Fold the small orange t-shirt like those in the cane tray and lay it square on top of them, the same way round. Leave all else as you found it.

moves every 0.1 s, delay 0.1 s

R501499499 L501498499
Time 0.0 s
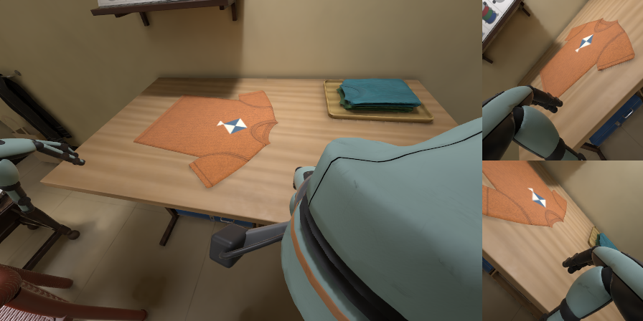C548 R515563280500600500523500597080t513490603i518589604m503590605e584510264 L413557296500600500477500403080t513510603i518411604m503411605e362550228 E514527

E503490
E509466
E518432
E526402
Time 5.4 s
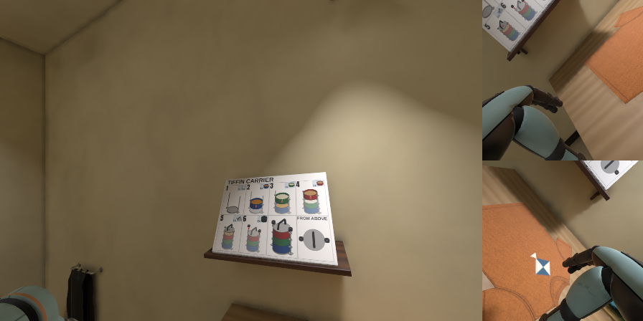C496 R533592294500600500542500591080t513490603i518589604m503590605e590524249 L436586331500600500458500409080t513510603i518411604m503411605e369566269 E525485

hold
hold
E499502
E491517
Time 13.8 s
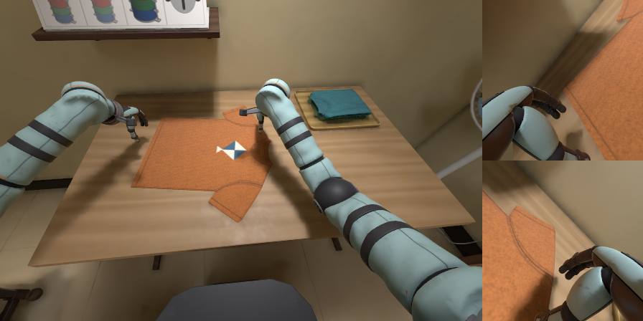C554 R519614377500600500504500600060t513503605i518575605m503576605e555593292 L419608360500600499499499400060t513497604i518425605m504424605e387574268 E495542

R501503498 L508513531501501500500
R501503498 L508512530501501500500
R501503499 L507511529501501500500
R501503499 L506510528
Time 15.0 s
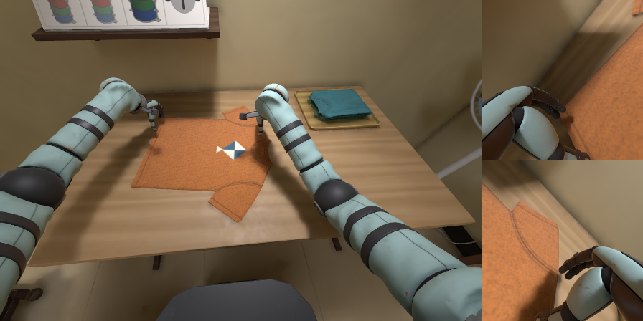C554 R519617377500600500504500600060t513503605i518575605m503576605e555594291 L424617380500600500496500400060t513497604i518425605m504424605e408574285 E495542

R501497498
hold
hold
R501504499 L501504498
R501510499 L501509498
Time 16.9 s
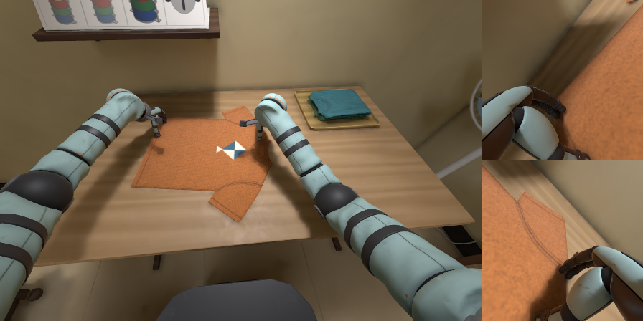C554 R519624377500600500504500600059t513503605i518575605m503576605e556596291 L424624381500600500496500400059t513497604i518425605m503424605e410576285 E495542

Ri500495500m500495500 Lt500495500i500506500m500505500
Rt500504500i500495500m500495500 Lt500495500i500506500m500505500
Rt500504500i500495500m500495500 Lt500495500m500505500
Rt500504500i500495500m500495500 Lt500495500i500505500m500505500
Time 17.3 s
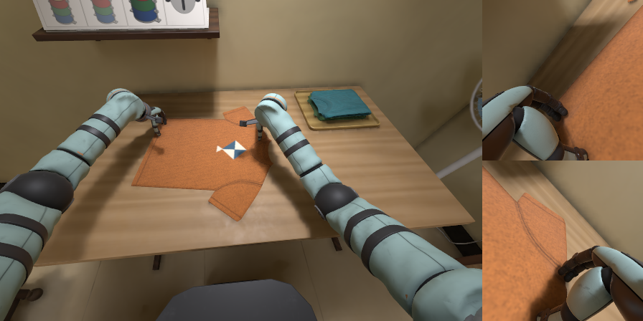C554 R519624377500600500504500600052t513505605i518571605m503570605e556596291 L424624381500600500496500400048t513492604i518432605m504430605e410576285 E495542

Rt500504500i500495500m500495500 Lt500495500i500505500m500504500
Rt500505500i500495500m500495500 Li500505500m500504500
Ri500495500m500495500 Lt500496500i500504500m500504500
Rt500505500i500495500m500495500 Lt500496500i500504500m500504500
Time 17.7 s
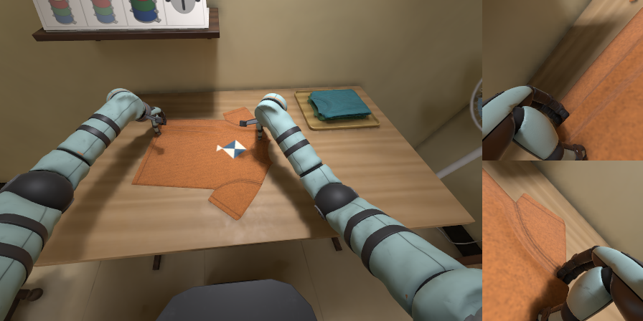C554 R519624377500600500504500600044t513508605i518566605m503564605e556596291 L424624381500600500496500400039t513488604i518437605m504435605e410576285 E495542

Rt500505500i500495500m500495500 Lt500495500i500504500m500504500
Rt500505500i500495500m500495500 Li500504500m500504500
Rt500505500i500495500m500495500 Lt500495500i500504500m500504501
Rt500505500i500495500m500495500 Lt500495500i500504500m500504501
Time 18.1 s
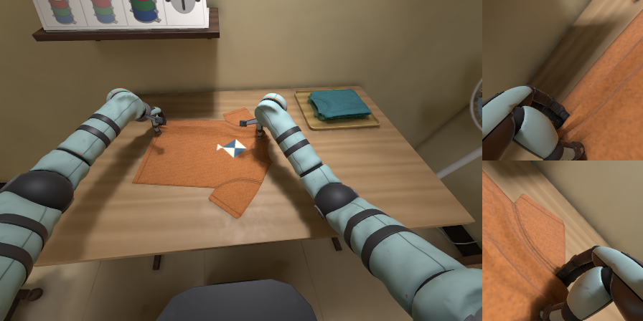C554 R519624377500600500504500600035t513512605i518561605m504558605e556596291 L424624381500600500496500400031t513484604i518442605m504440605e410576285 E495542

Rt500505500i500495500m500495500 Lt500495500i500504500m500504500
Rt500506500i500495500m500495500 Lt500495500i500504500m500505500
Rt500506500i500495500m500495500 Lt500495500i500504500m500505500
Rt500506500i500495500m500495500 Lt500495500i500504500m500505500
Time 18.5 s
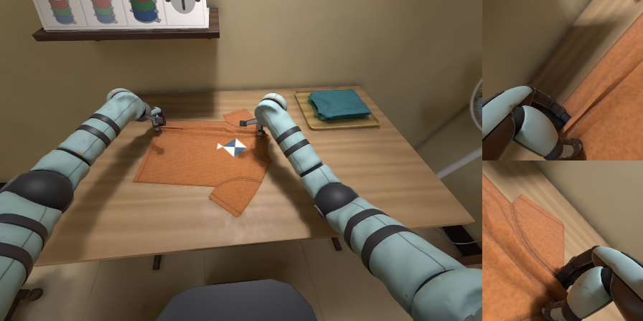C554 R519624377500600500504500600025t513516605i518555605m504553605e556596291 L424624381500600500496500400022t513480605i518446605m504445605e410576285 E495542

Rt500506500i500495500m500495500 Lt500495500i500505500m500505500
Rt500507500i500495500m500494500 Lt500495500i500505500m500505500
Rt500507500i500495500m500494500 Lt500494500i500505500m500505500
Rt500507500i500495500m500494500 Lt500494500i500505500m500505500
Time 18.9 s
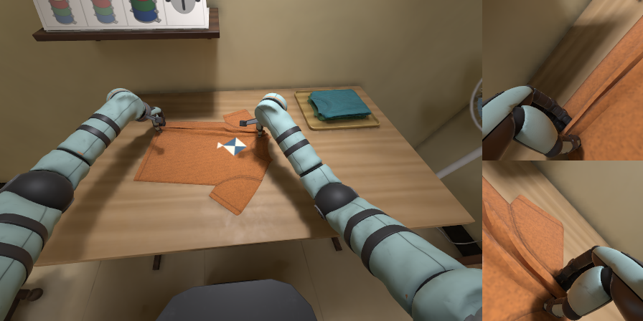C554 R519624377500600500504500600014t513521605i518550605m504547606e556596291 L424624381500600500496500400012t513476605i518451605m504451605e410576285 E495542

Rt500507500i500494500m500494500 Lt500493500i500506500m500505500
Rt500508499i500494499m500494499 Lt500492499i500506499m500505500
Rt500509499i500494499 L500501499t500491499i500508498m500506500
Rt500506499i500496499m500498499 Lt500496499m500506499
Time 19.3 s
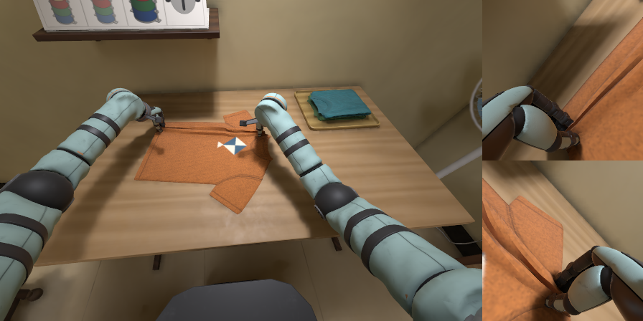C554 R519624377500600500504500600005t513525606i518544606m503541606e556596291 L424624381500600500496500400004t513472606i518455606m504455606e410576285 E495542

Rt502522492i498488495m501492496 Lt500487496i499508497m500504498
Rt504536482i497478488m502486492 Lt502471488i497518492m501509495
Rt506544474i497472483m502483489 Lt505458476i496526485m501513491
Lt506456473i496528483m501515491
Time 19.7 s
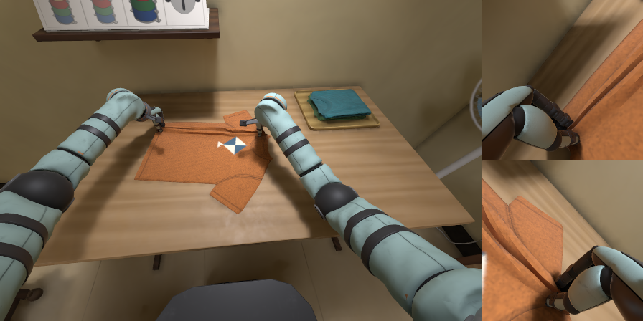C554 R519624377500600500504500600002t512527605i516542605m504541606e556596291 L424624381500600500496500400001t513471606i518457606m504458606e410576285 E495542

hold
Li496528483
hold
hold
Li496529482
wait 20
R501500499 L500498499
R501497499 L500496499
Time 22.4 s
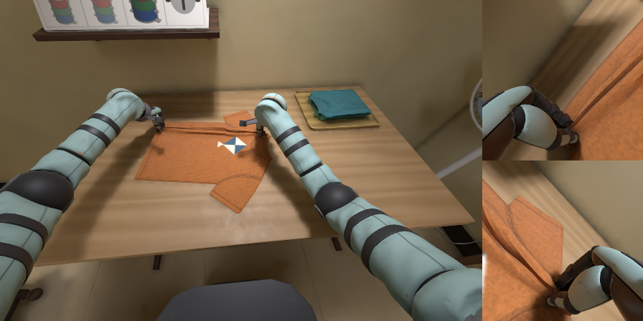C554 R519624377500600500504500600001t512527605i518541605m503541606e556596291 L424624381500600500496500400000t513471605i518457606m503459605e410576285 E495542

R500494499 L500494499
R500491499 L500491498
R501489498501500500500 L500488497501499500500
R501488497502500500500 L501487497502499500500
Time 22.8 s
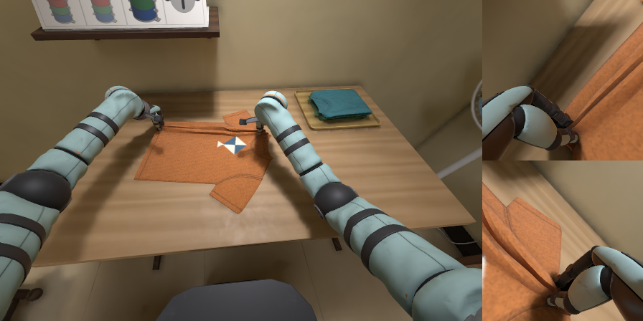C554 R519622376500600500504500600001t512527605i518541605m503541607e555595290 L424622380500600500496500400000t513471605i518457606m503459605e409576284 E495542

R501487497502499500500 L501486497502499500500
R501486498502499500500 L500485496502499499500
R501483499502499500500t507543474 L500483496502500499500
R501481498502499500500 L500482495502500500500
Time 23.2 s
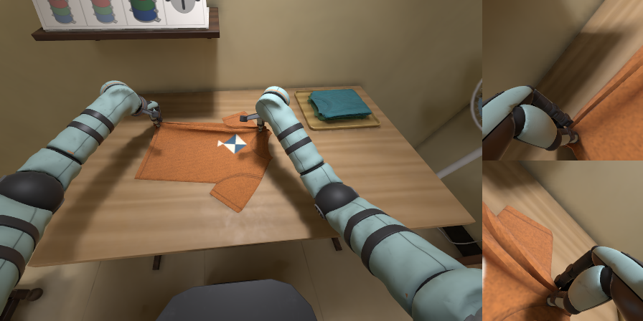C554 R520617376500600503503497600001t512527605i518541605m503542607e556595290 L424617380500600503497503400000t513470605i518457606m503459605e406575283 E495542

R501480497 L501480494502499500500
R501479497502500500500e502495505 L501478494502499500500
R501476497502499500500 L500476494502499500500
R501475498502499500500 L500475494
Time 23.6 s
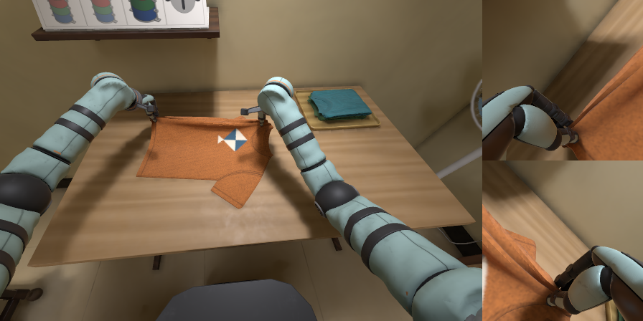C554 R520609376500600505502495600001t512527605i518541605m503542607e556594291 L424609378500600506498506400000t513470605i518457606m503459605e402574281 E495542

R501474497502499500500 L501473493502500500500
R501474497502499500500 L501474493502499500500
R501483498 L500484495
hold
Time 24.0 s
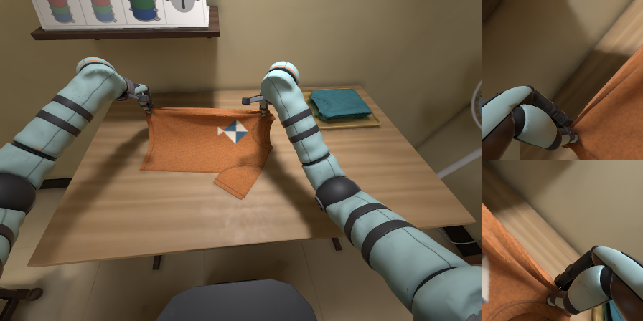C554 R520598375500600508500492600001t512527605i518541605m503542607e555592293 L424598376500600509500509400000t513470605i518457606m503459605e398570280 E495542

R501499499 L501498499
hold
hold
R501497498 L500497498
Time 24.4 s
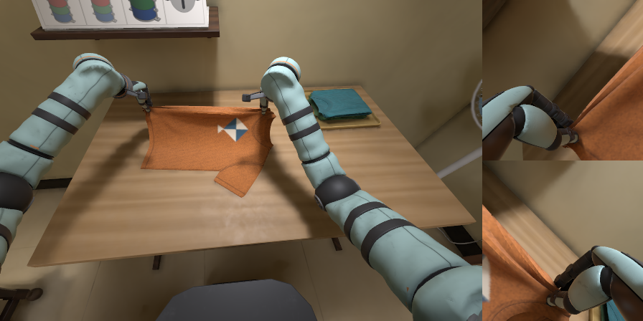C554 R520597375500600509500491600001t512527605i518541605m503542607e555591293 L424597375500600508500508400000t513470605i518457606m503459605e398570280 E495542

R501490498e493493497 L500490498e504494500
R501481498501500500500e487483493 L501480498501500500500e508485499
R500473498e485474491 L501473498e511478498
R501471497e485471492 L501471497e513477499
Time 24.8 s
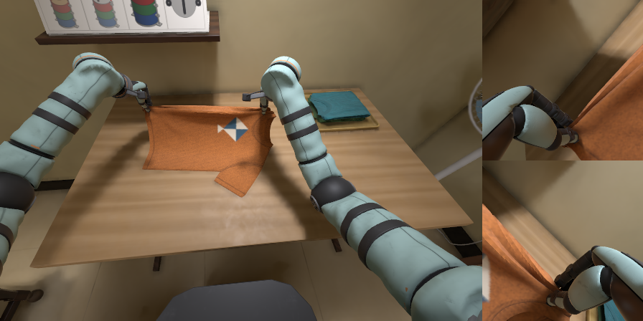C553 R520596376500600509500491600001t512527605i518541605m503542607e552592293 L424596377500600509500509400000t513470605i518457606m503459605e399570281 E495542

R501474498e487472493 L501474498e513478500
R501480500e491473494 L501480500e513479500
R500483500e492474494 L501482500e513480499
R501485500e491475493 L501484500e513481499
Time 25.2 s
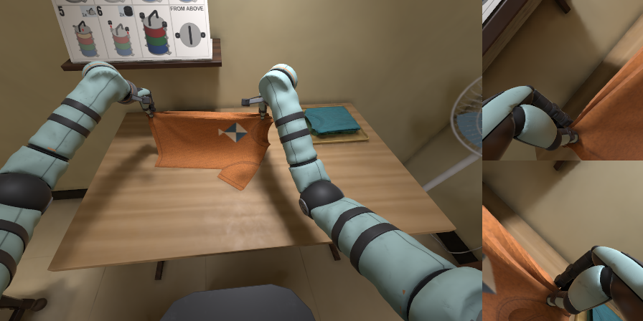C550 R519596383500600509500491600001t512527605i518541605m503542607e545591296 L423596383500600509500509400000t513470605i518457606m503459605e403572287 E495542

R501490499e492478492 L501491499e514485499
R500497498500500500500e493488495 L501498498e510494500
Re497497499 Le505500502
R501501500
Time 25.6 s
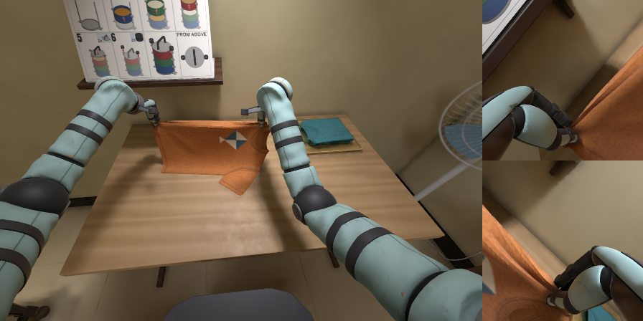C548 R519601387500600509500491600001t512527605i518541605m503542607e541592297 L423601387501600509500509400000t513470605i518457606m503459605e407575290 E495542

hold
hold
hold
R501489499502500500500e505497504 L501489497502500500500
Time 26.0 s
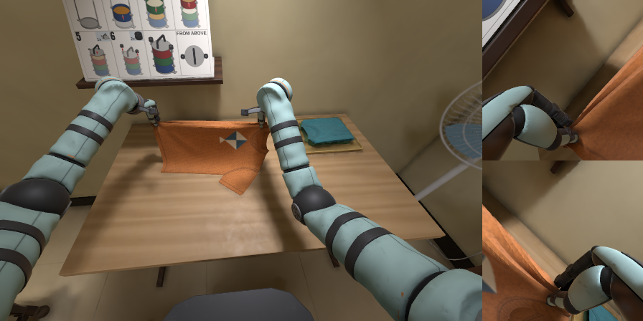C549 R519602387500600509500491600001t512527605i518541605m503542607e541592296 L423601387500600509500509400000t513470605i518457606m503459605e407575289 E495542

R501482501504499500500e510495507 L500482498504499500500
R501480502505499501500e513493508 L500480499504499501500
R501480502505499501500e513492508 L501480498504499501500
R501480502505499501500e513491508 L501480498505499500500
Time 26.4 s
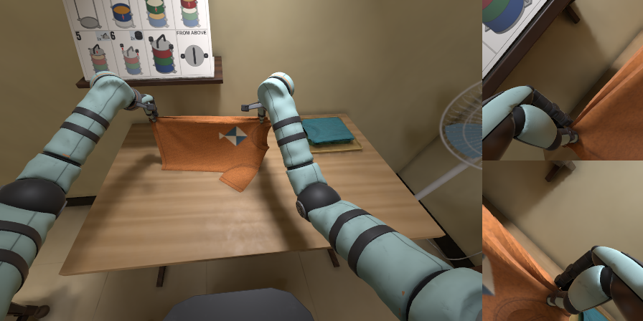C549 R519596388500599513499487599001t512527605i518541605m503542607e545590298 L423596387500599513501513401000t513470605i518456606m503459606e405574289 E495542

R501481502505498500500e514491508 L501481498505499500500
R501481502504498500500e514490508 L501480498505499500500
R501481502504499501500e513490508 L500480498505499500500
R501480502505499501500e512489508 L500481498505499500500
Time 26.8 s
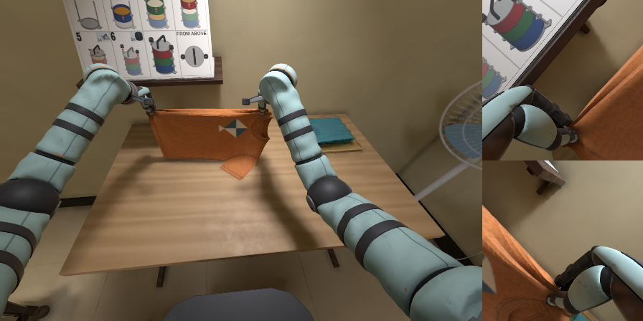C549 R519588390500598520497480598001t512527605i518541605m503542607e550587301 L423588387499598520502520402000t513470605i518456606m503459606e403573288 E495542

R501480502505499500500e509490506 L501481498504499500500
R501481502505499500500 L501480498504499500500
R500481502505499501500 L501480498505499501500
R500480502505499501500 L500481498505498501500
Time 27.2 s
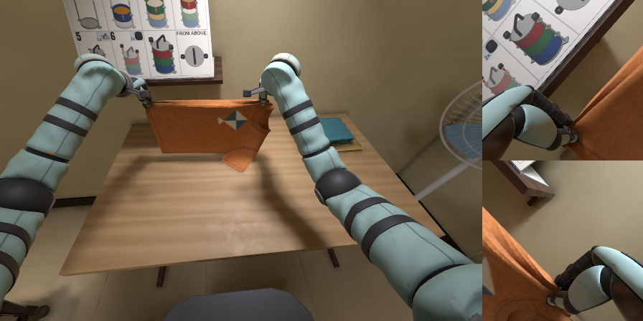C549 R519581391499596527496473596001t512528605i518541605m503542607e554584304 L423580387499596527504527404000t513470605i518456606m503459606e402572287 E495542

R501481502505498500500 L500481498505498500500
R501481502505498500500 L501480498505499500500
R501480502505499501500 L501480498505499500500
R501481501505499501500 L501481498504499500500
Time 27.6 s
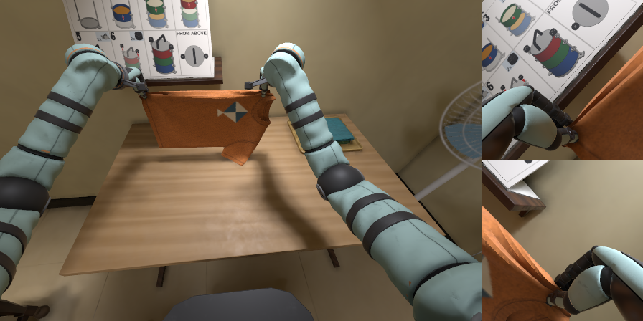C549 R518573393498594534494466594001t512528605i518541605m503542607e555581305 L423572387498594534506534406000t513470605i518456606m503459606e401570287 E495542

R501481501504499500500 L501481498504499500500
R500481502504499500500 L501481498505499500500
R500482502505499500500 L500482498505499501500
R501489501 L500488498
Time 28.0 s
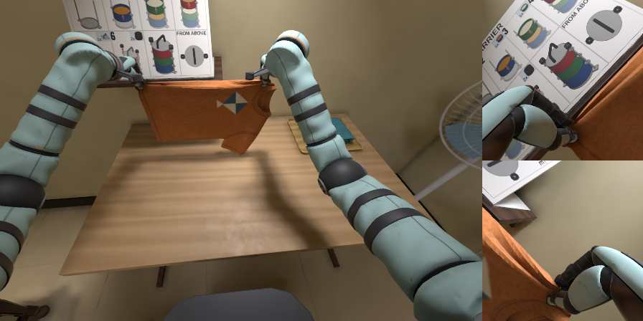C549 R518565395497592540493460592001t512528605i518542605m503542607e555578306 L423565387497592540507540409000t513470605i518456606m503459606e400569288 E495542

R501495499
hold
hold
hold
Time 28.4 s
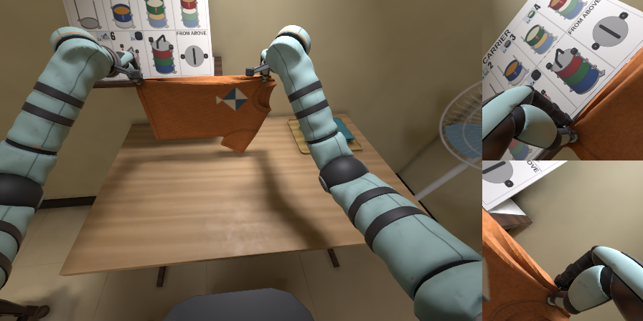C549 R518562395497591542493458590001t512528605i518542605m503542607e555577307 L423562387496591542507542410000t513470605i518456606m503459606e400568288 E495542

hold
L501497498
R502498498 L502496497
hold
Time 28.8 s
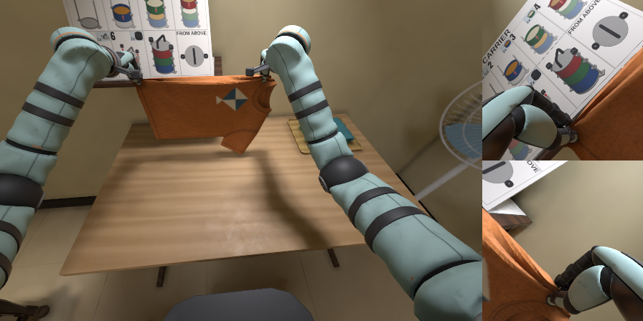C549 R518562395497591542493458590001t512528605i518542605m503542607e555577307 L423562387496591542507542409000t513470605i518456606m503459606e400568288 E495542

hold
hold
hold
R501503496 L501503497
R501508494 L501508494
